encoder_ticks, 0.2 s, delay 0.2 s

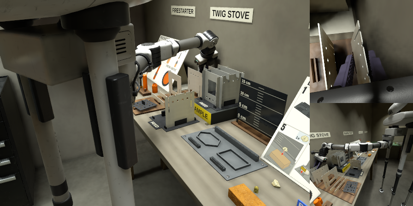R joints -33 92 89 47 119 71 -88, 1023 191 143, 46 36 -81, 86 -41 31, 28. Torso joints 656. Base. Camera -136 -484 520, 68 62 -39, 65 -75 -4
1676,3096,3062,2583,3399,2853,1042,28,656,0,0,2048

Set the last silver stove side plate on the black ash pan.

1678,3096,3062,2580,3399,2852,1043,0,656,0,0,2048
